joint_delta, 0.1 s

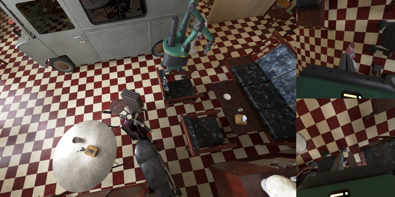R joints 33 11 24 120 -6 50 -5, 404 -264 797, 0 0 -100, -1 -100 0, 20. L joints -9 3 -4 129 -3 28 -82, 454 170 813, 34 0 -94, -94 0 -34, 3. Torso joints 434. Base. Camera -551 -1670 2235, -4 40 -92, 100 -4 -6

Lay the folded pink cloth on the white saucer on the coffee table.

R500498500502501500499500 L500498500502500499499502 B550504497
